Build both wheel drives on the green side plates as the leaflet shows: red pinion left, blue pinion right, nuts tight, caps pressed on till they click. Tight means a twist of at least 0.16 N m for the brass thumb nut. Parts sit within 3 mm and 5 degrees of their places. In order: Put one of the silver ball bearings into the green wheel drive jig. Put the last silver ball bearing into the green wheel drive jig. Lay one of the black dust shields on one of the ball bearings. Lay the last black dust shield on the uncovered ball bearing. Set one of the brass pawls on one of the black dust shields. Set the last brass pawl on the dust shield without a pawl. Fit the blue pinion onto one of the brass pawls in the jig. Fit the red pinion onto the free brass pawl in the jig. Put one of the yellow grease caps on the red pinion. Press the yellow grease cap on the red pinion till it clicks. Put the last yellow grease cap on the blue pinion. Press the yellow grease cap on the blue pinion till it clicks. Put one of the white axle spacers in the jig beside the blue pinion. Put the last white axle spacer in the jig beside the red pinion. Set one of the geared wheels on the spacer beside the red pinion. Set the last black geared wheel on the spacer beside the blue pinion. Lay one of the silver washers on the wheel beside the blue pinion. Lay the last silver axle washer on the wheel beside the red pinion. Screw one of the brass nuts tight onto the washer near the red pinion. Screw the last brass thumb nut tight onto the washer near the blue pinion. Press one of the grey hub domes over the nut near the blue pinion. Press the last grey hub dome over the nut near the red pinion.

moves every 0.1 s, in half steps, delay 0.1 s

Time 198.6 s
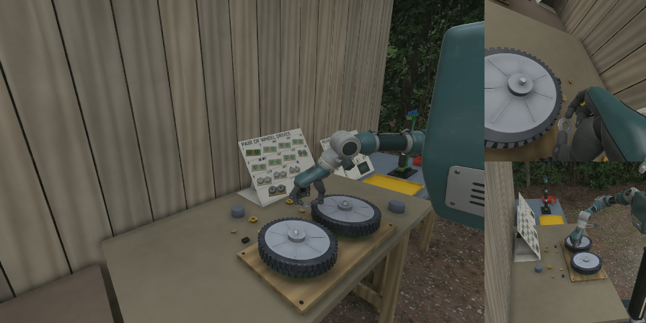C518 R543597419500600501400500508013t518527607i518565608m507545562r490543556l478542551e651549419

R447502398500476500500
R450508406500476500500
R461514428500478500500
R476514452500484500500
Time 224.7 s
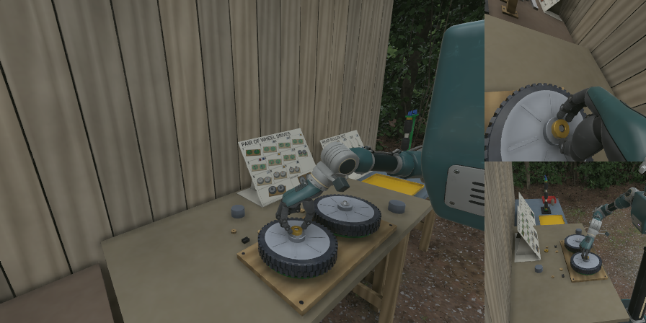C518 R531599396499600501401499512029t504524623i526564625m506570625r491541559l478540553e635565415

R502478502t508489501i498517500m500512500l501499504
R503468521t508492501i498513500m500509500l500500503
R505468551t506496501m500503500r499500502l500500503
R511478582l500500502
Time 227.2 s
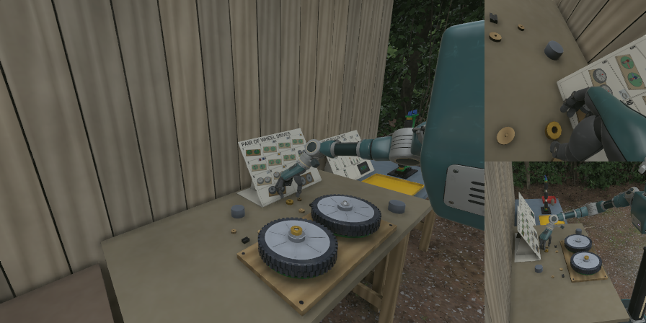C518 R541616485499600500401499511050t515514624i524579625m506579625r490541565l479540559e621554425

hold
R500496498
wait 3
R501514496t500505500i500495500m500495500
R501530496
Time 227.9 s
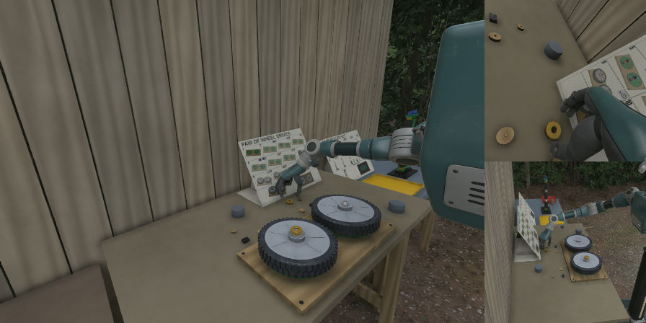C518 R541616485499600500401499511050t515514624i524579625m506579625r490541565l479540559e621555425

R501538496t500505500m500495500
R501530496t500504500i500496500m500495500
R501518496t500504500i500496500m500495500
Rt500504500m500495500
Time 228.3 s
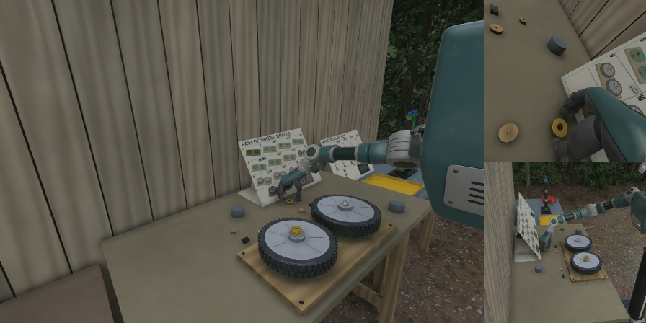C518 R542623485499600500401499511038t515520624i524573625m506572625r490541565l479540559e619557424

R498500498t500504500i500496500m500495500
Rt500504500i500496500m500495500
Rt500504500m500495500
Rt500502500i500496501m501500500
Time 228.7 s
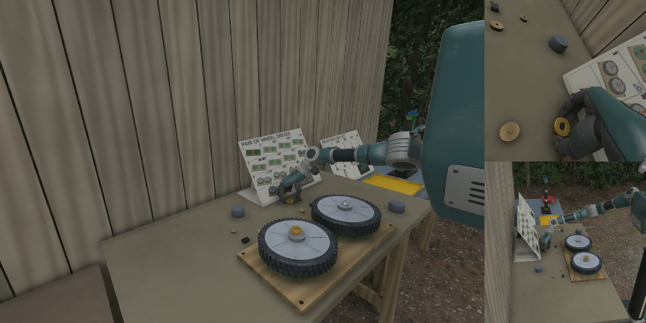C518 R542624485499600500401499511029t515523625i524568625m506567625r490541565l479540559e618557424

Rt499500500m500501500
Ri500495500
Rt500507499i499498499m499495499
R501496496t501515497i499496498m500492498r500500497l500500498
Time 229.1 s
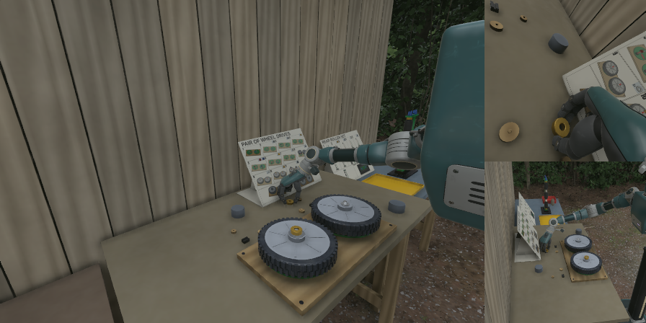C518 R541624485499600500401499511029t515523625i524566626m506568626r490541565l479540559e618557424

R503480496500490500500t502513497i499497498m500494498
R503458492500478500500t501513497i499495499r500500497l501500497
R513428482502468500500t501514497i499494499m500493498r500500497e524470517
R523412463500462500500l501501498
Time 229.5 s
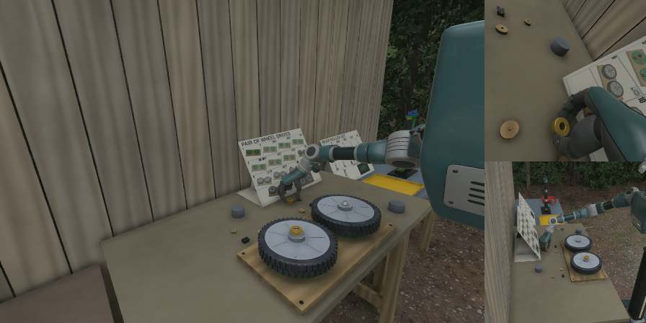C518 R542620485499600500400499504026t516525624i524567625m506566625r490541563l479540557e618556425

R542408447500460500500t501515496i499492498m500492497r500500497l500500498
R550418430500458500500t501517495i499491497m499491496l500500498
R560434417500458500500r500501497l500500498
R563444412498458500500l500501498
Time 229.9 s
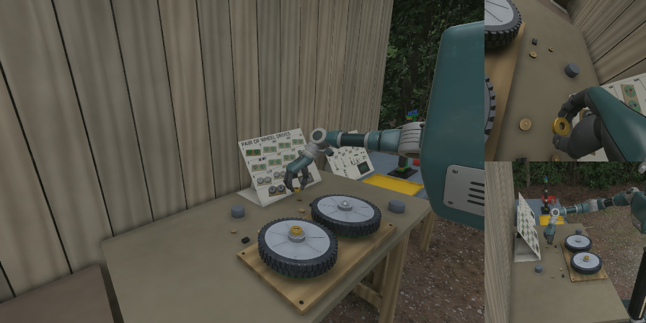C518 R549604476499600501403499478026t516526624i524567625m506566625r490540560l479540554e631550427

R567456408498458500500m500492497r500501498l500501498
R567464406498458498500e575470484
R570472405498458498500r500501498l500501498e573466482
R570478405498458500500
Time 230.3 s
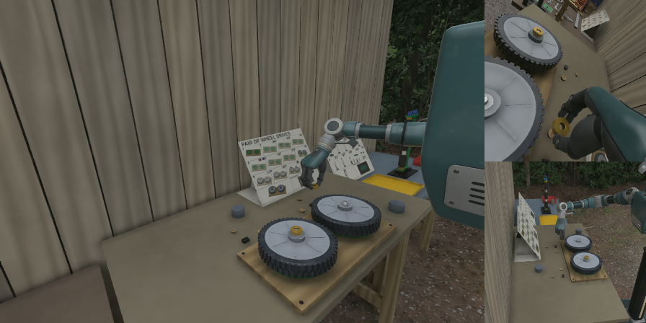C518 R562595458499600501413500451025t516526624i524566625m506565625r490541557l478541552e647545423

R567486406498458500500
R563494412498460500500
R550506430498464500500
R533512452498470500500
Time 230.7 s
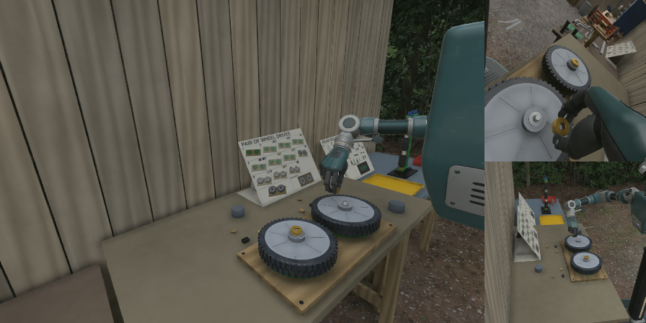C518 R577592439499600501433500426025t516525624i524566625m506565625r490542556l478542551e662537418

R515510476
hold
R501500496500498498500
hold
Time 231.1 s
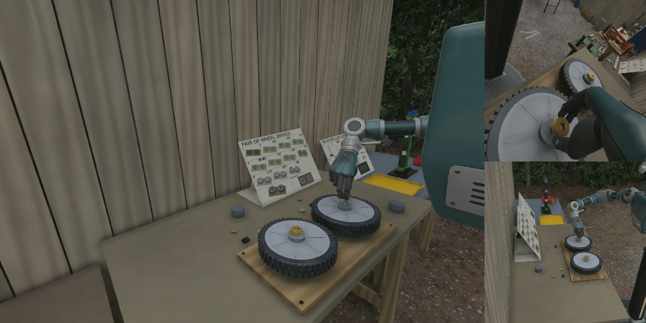C518 R580594435499600500441499420025t516525624i524566625m506565625r490542556l478542551e663537418

R498498498500500500500
R500504498
R500512498
R500518498
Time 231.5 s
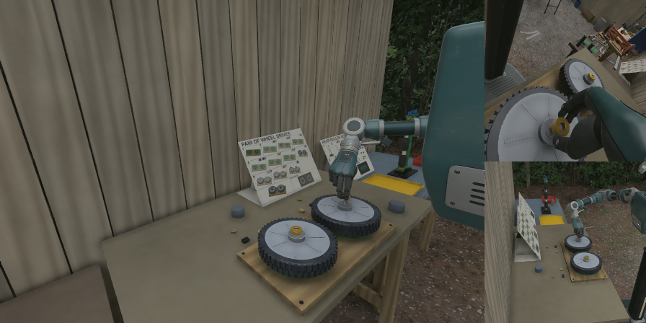C518 R580594435499600500441499419025t516525624i524566625m506565625r490542556l478542551e663538418

R500514498
R500510498
R501508496
R499506496500520500500
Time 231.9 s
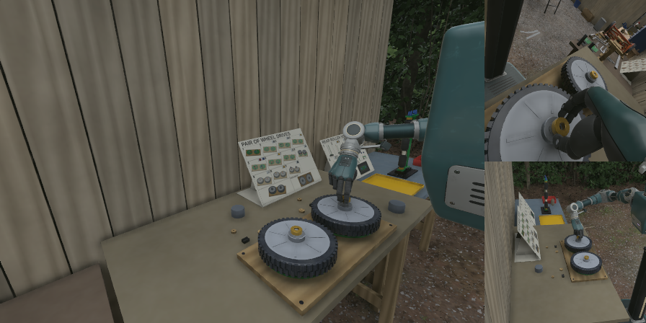C518 R581597435499600500441499419025t516525624i524566625m506565625r490542556l478542551e662539417

R500502498500558500500
R500502498502588500500
R502502498502602500500
R500500498500596500500
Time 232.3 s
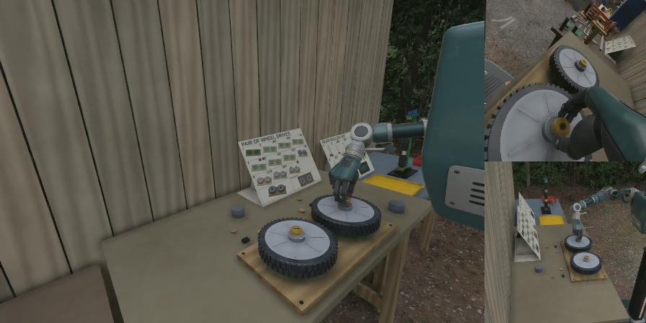C518 R580598435500600500418500443025t515525624i524566625m506566625r490542556l478542551e669534414

R500500500500584500500
R500502500500576500500
R500500498500556502500
hold
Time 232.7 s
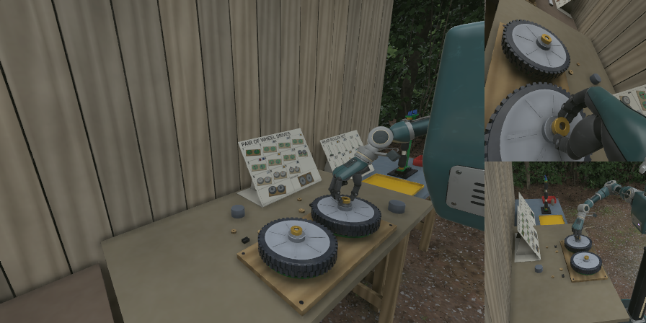C518 R580599435500600500400500499025t515526624i524567625m506566625r490542556l478542551e676522410

hold
hold
Rt500512497i499494498m500494498
R502498500t500503500i500498500m500498500
R518498519t500499500i500501500m500501500
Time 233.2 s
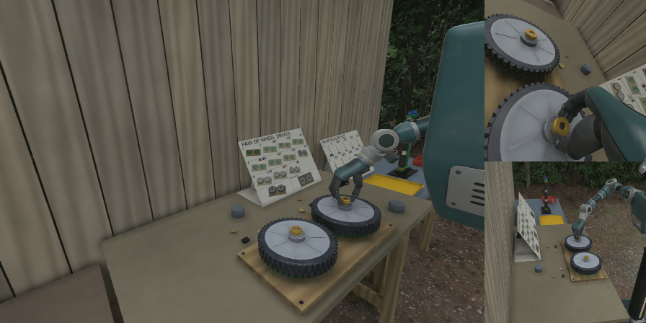C518 R581599435499600500401500511026t515526624i524567625m506566625r490542556l478542551e677520410

R530498534t500498500i500501500m500501500
R501500534502498498500t500497500i499500500m500502500
R460500511502494498500t500496500i499496499m500503500
R449500457500490500500i499498499m500503500
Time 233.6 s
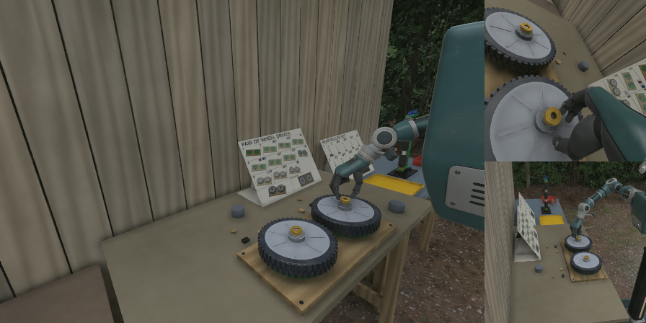C518 R580599440500600500400500509031t515523624i524571626m506569625r490542556l478542551e676523411

R475496416500490500500m500504500r500498503l500499501
R523498420500490500500r500497503l501497503
R552498459500490500500t508507500i500501500
R550500535500490500500r500500502l501499505
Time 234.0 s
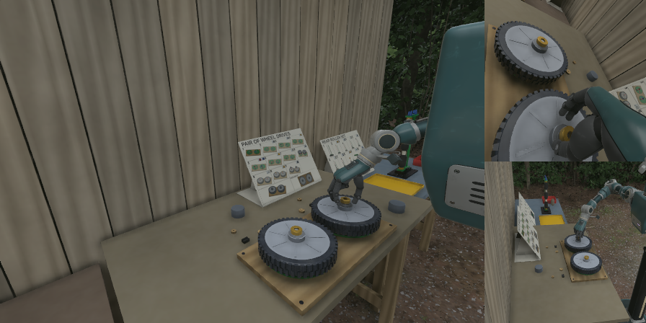C518 R580598429500600501400500503037t514520624i524571625m506572625r490540558l478540553e677521410

R517502583500490500500t500501500r500501504l500500504
R473502579500490500500r500501504
R447502533500490498500m499490498e467568522
R455500458500490500500i498494500m500498499r500500502l500500501
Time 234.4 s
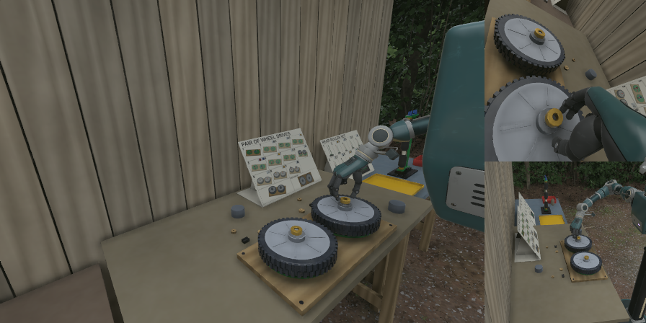C518 R581599440499600500400499495037t515521624i525574625m506573625r491540562l478539557e676522410

R486496411502490500500i499499500r500500502l500500502
R533498422500492500500m500501500
R555498467500490500500t508507500r500500502
R542500544500490500500t503503500
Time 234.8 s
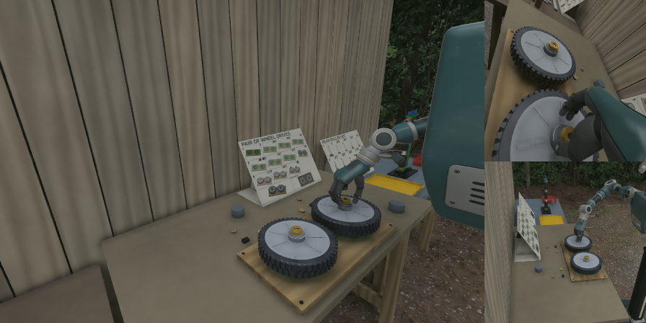C518 R583598429500600501401500488036t515521624i523572625m506572625r491540565l478539559e677518410

R504500585500490500500t501501500
R462502573500492500500t499500500
R444502527500492498500m499491499
R462500452500490500500m500498500
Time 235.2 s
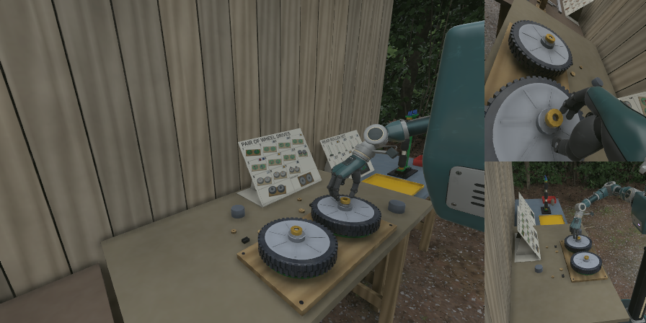C518 R580599440499600500402499481037t515521624i524574625m506573625r491540566l478539559e674525412

R500496411502490500500
R544496429502490500500m500501500
R558498476500490500500t508507500
R534500549500492500500t503503500m500501500
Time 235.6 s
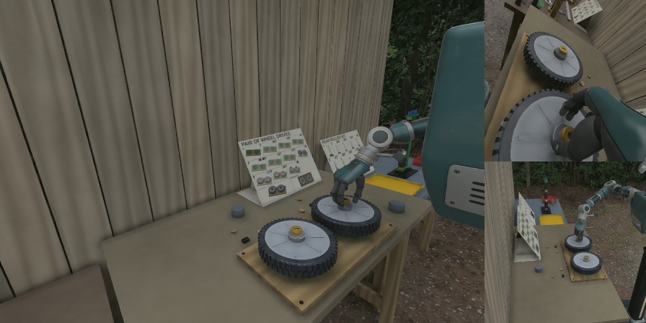C518 R584598429499600501404500473037t514520624i523572625m506572625r491540566l478539559e677520410

R492502586498490500500t501501500
R452502568500490500500
R441502518500492498500m499491499
R467500447500492498500i499495500m500498500
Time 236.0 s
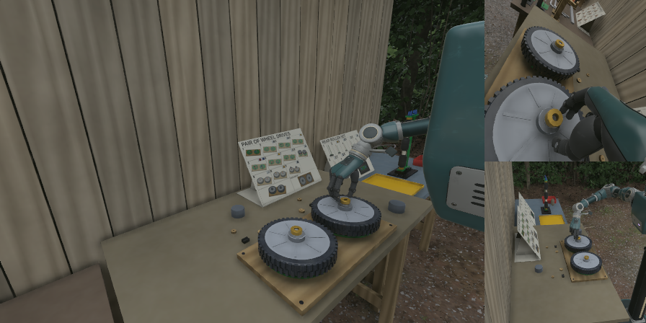C518 R578599440499600499406499466037t515521624i524573625m506573625r491540566l478539559e670532414

R512496411502490500500i500499500l501500501
R553498435502490500500m500501500
R561498484500490500500t508507500
R527500556500490500500t502503500i500501500
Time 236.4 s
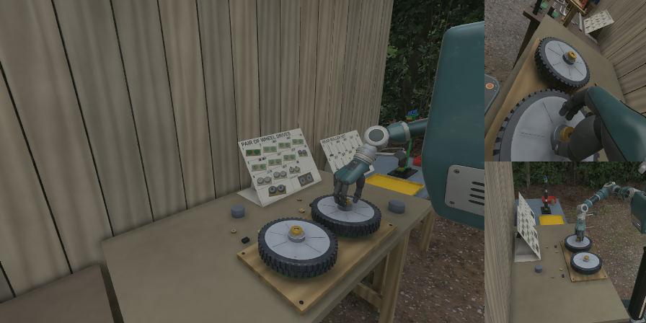C518 R583599429499600501408500461037t514520625i523572625m506572625r491540566l479539560e674526411

R480502584498490500500
R443500561500492500500
R438502508502492498500i499495500m498491499e457548522
R476500442502490498500i499495500m500498500
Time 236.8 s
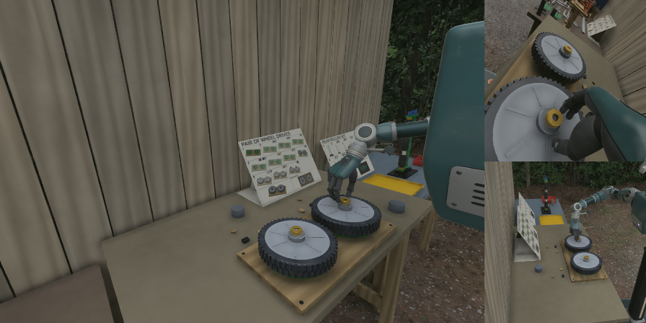C518 R577599439499600499411499454037t516521625i524574625m506573625r491540566l479539560e667535415

R520498412502490500500i500499500
R534496426t502501500m500501500
Rt508508500m500501500
hold
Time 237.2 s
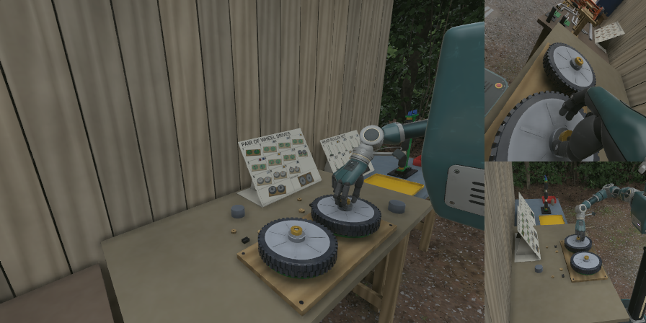C518 R581599427499600501414500450038t514519625i524572625m506572625r491540566l479539560e672529413

R496502501t500501500
hold
hold
hold
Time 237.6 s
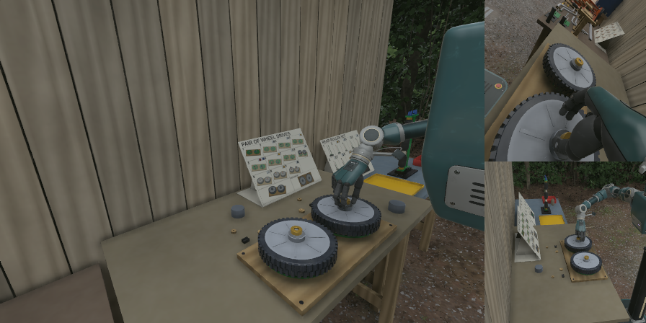C518 R580599428499600500414499450036t515521625i524573625m506573626r491540566l479539560e672529413

R501500496
hold
hold
hold
R528498514500496500500
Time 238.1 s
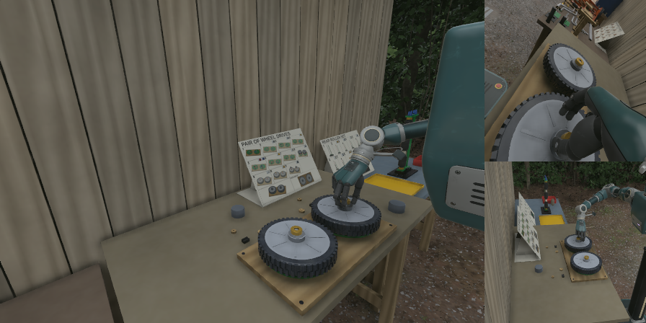C518 R580599427499600500413499450036t515521625i524573625m506573625r491540566l479539560e672529413

R548498535500492500500
R521498565500490500500
R470500575500490500500
R435500548502490498500m498492499
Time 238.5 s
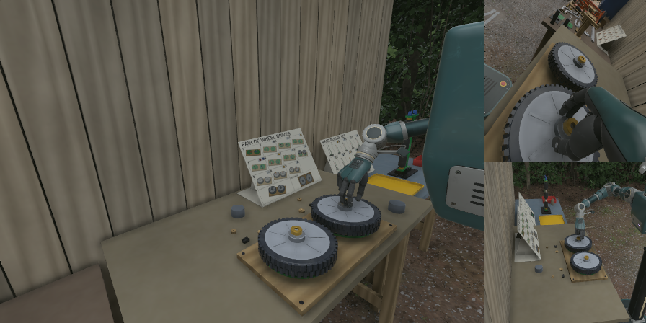C518 R586599433499600499416499446040t515521625i524573625m508580627r491540566l479539560e673528412

R437502500502492498500m499490498
R484502441502490498500i499494499m500498499
R535498418502490500500i500499500
R569496451500490500500
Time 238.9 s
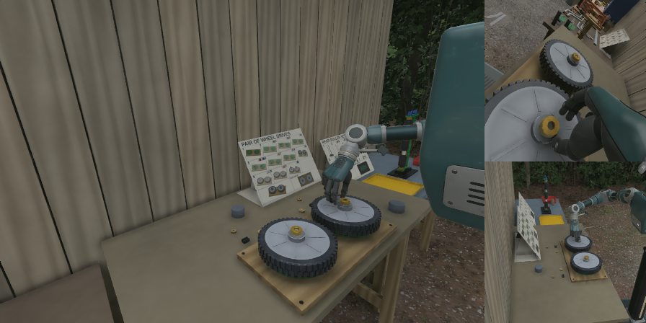C518 R577599434500600501420500439039t509518625i524572625m506571625r491540566l479539560e668534414

R560496502498490500500t507507499
R510498562500490500500
R455502575500490500500t501500500e437562532
R426502542502492500500m498495500e433560531
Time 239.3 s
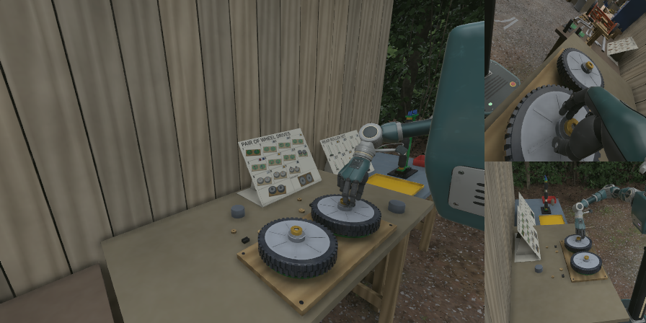C518 R585599435499600499425498433040t516522624i524573626m508581626r491540566l479539560e667536415

R439502492502492498500m498491499e459532519
R492500438500490498500i499495499m500498500
R549496424502490500500i500499500
R574496462500490500500m500501500
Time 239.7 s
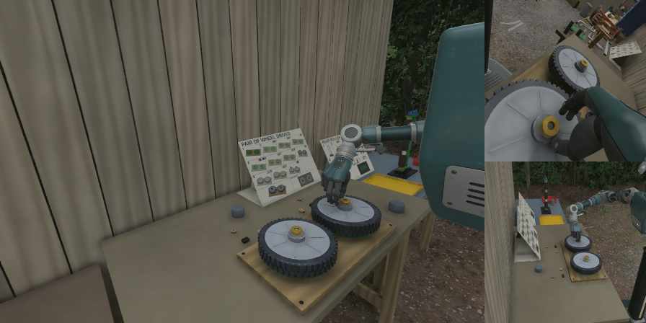C518 R577599434500600500430500429041t510516625i524572625m506572625r491540566l479539560e666536416

R559498512500490500500t507508500m500501500
R500500563500490500500t502503500
R446502569500490500500t500501500
R421500532502492500500
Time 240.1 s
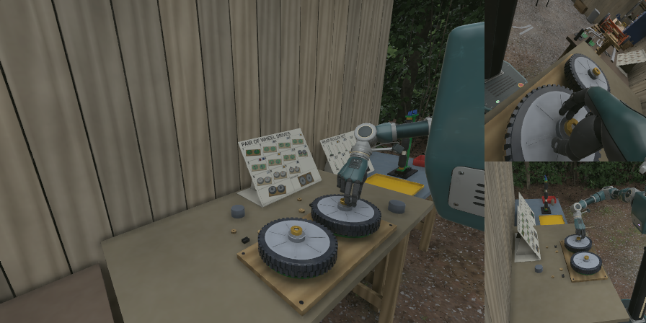C518 R585599436499600499436499424041t516521625i524573626m508581626r491540566l479539560e663539417

R440500482502492498500i498495499m499491498
R502500438500490498500m500498500
R558498431502490500500
R578498474500490500500
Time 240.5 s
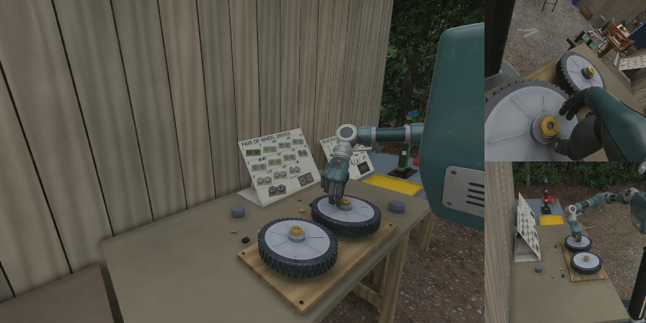C518 R575599434500600500440500420037t513520625i524572625m506572625r491540566l479539560e659542418

R556498520498490502500t507508500
R492498561500490500500t502503499e461522521
R435500560500490500500t500501500
R417500519502490500500m498495499
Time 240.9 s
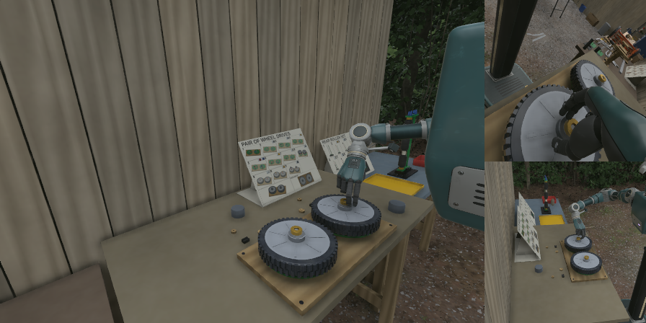C518 R587599435499600499446499416038t515521625i524572625m508577626r491540566l479539560e664538416

R441500474502492500500m498491498
R510502439502492498500m500498499
R567498440502492500500
R583498485500490500500
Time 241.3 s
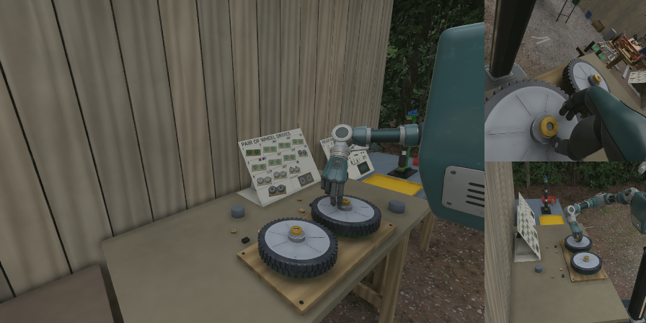C518 R575600434499600500452500412037t513520625i524572625m506572625r491540566l479539560e656543419

R555498528498490500500t511507500
R484498558500490500500
R426500551500490500500t501501499
R414500506502490500500t499500500
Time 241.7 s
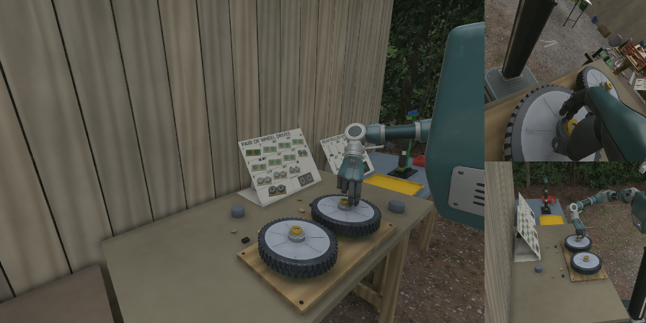C518 R587599436499600500458499409038t516521624i524572625m508577626r491540566l479539560e661540418

R440498470502494500500m498491499
R476500456500494498500m499498500
hold
Rm500501500
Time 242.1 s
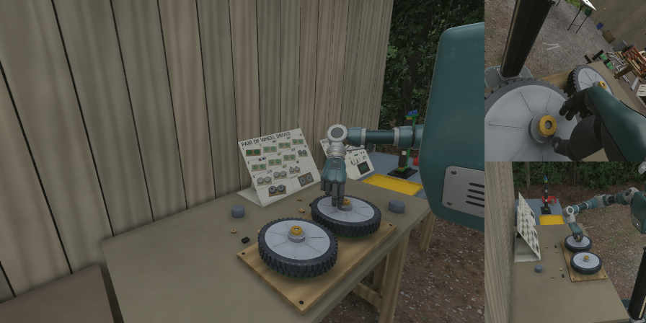C518 R574599434500600500464500407036t515521624i524572625m506572625r491540566l479539560e651547421

hold
hold
hold
hold
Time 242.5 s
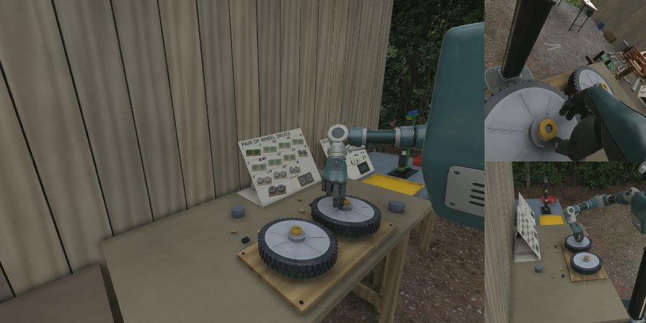C518 R574599433500600500464500407036t515521624i524572625m506573625r491540566l479539560e651547421

R496498497
hold
hold
hold
R528498502t500503500i500498500m500497500
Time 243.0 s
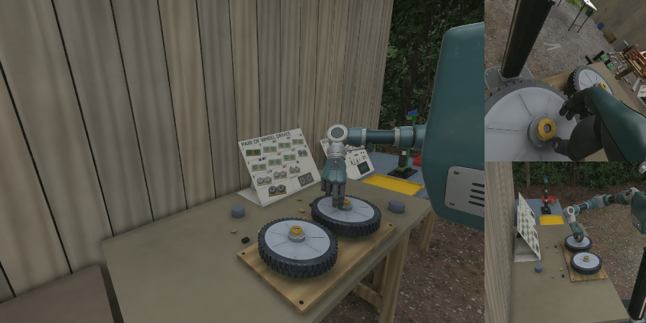C518 R574599433500600500464500407036t515521624i524572625m506573625r491540566l479539560e651547421

R550498507t500505500i500496500m500495500
R546498506t500505500i500496500
Rt502500500i500496500m500495500
Ri500496500m500495500
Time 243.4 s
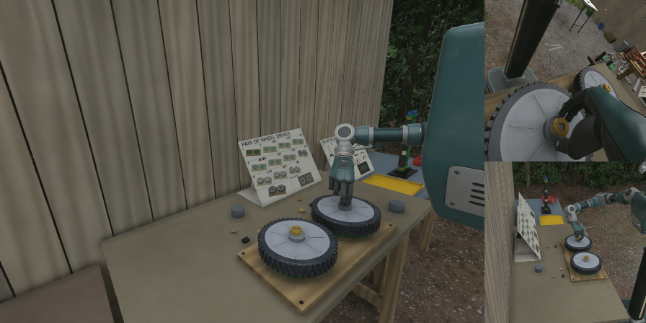C518 R581599435499600500464500407029t514524625i524568625m506568625r491540566l479539560e656544419

R498500498500506500500i500496500m500500499e506490501
R500500498500530500500i500496500m500501500
R502498498502556500500t501508499i500498500m500497499l500500499
R500498498502572500500t502520495i499492497m500490497r499500498l500500498
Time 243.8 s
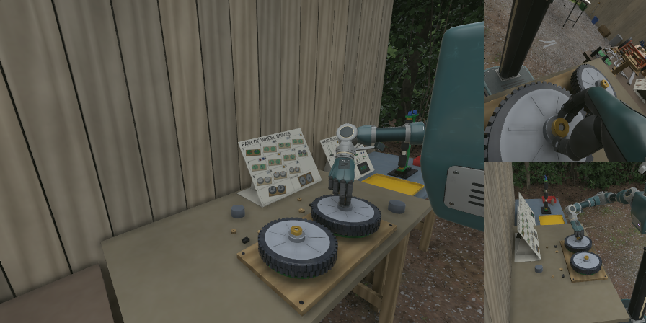C518 R580599435500600500453500412030t515522625i524566626m506568625r491540566l479539560e658542419

R498498498500576500500t503530490i498487495m499485494r500500497l500500497
R498498498500576502500t504530489i498486495m499483493
R496498499502576502500i497486496m499482493r500500497l501500497
R496498499502576500500t509529490r500500497
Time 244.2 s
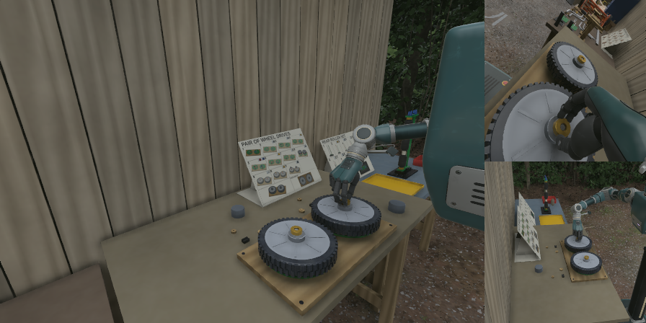C518 R581600434500600500412500452023t509527623i525563625m506567625r491540563l479539557e671532413

R496498501502574500500t511529490l501501498
R496498501502550502500t513529490r500500497l500500498
hold
Rt517530489m498481492r500501497l500500498
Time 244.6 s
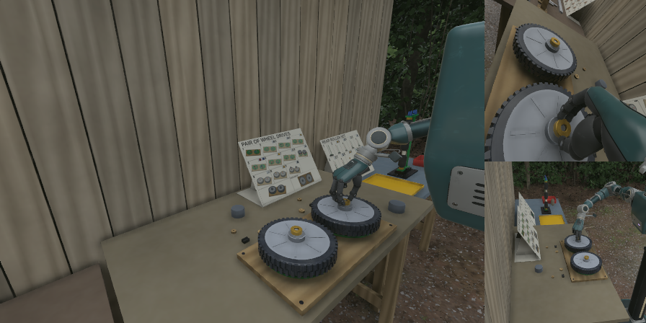C518 R581600434499600500401499484023t506527623i524562625m507567626r491540559l479539554e675525411

hold
Rt519530489l500501498
Rt510516497i498494498m500490497l500500499
R497496504t499500500i500499500m501500500r500499501l500500501
Rt500499500i500501500m501501500
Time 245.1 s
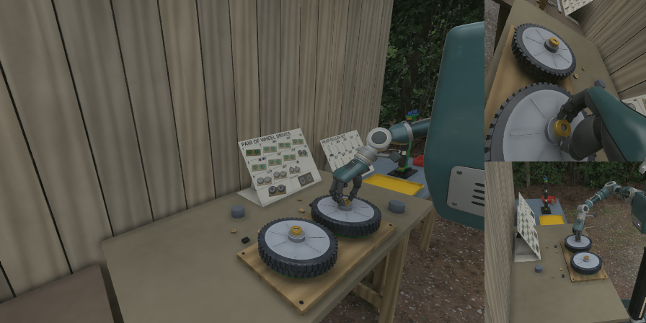C518 R580600434499600500401499484024t506526624i525562625m506567626r491541557l479540552e675525411

Rt500499500i500501500m501502500
Rt500499500i500501500m500503500
Rt500498500i500502500m500503500
R502490498t503493500i499509500m500508500r500500502l500500502
R504474499500496498500t506489500i499517499m500512499l501498503
